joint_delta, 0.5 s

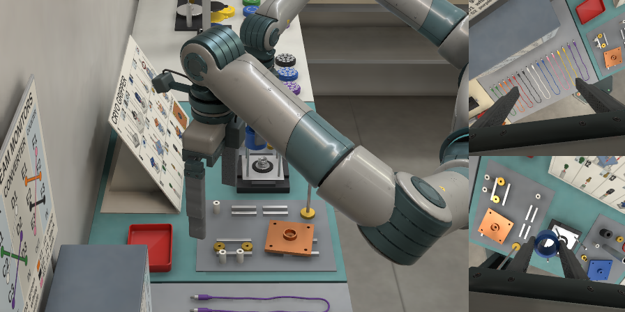R joints 116 15 -110 99 -66 74 40, 566 -6 965, 0 0 -100, 59 -80 0, 52. L joints 162 64 -134 87 -65 116 -163, 452 560 1212, 0 0 -100, 0 -100 0, 128. Torso joints 609. Base. Camera 105 1450 1979, 27 -77 -58, -94 -34 1

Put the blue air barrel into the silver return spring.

R487584464557460480480490 L499501499499499499498500 B500500500
